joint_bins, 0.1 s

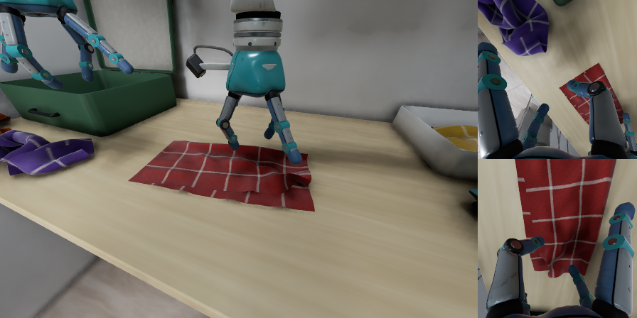R joints 103 23 -97 88 -76 68 -46, 428 2 882, 0 0 -100, 60 -80 0, 56, tips 0 -35 123, 95 0 110, 0 35 123, -92 0 112. L joints 95 74 -87 109 -77 80 54, 443 291 971, 1 0 -100, 100 0 1, 44, tips 0 29 123, 96 0 108, 0 -28 123, -96 0 108. Torso joints 404. Base. Head 4 34. Camera 166 6 1014, 83 6 -56, 7 -100 0

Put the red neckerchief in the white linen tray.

128 124 128 122 129 128 139 113 128 128 128 128 128 128 128 128 128 128 128 128 128 128 128 128 128 128 128 89 128 128 128 128 128 128 128 128 128 128 128 128 128 128 128 128 128 128
